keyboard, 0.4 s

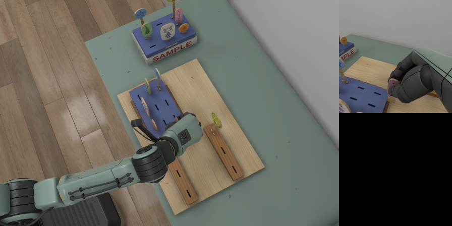R -12 905 326, -16 88 44, 90 -5 43, 1, tips 19 45 148, 31 65 150, 8 64 150, -14 50 71. Camera 1846, -4 93 37, 100 4 0

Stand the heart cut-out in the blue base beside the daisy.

> a40 f12 w34 x1
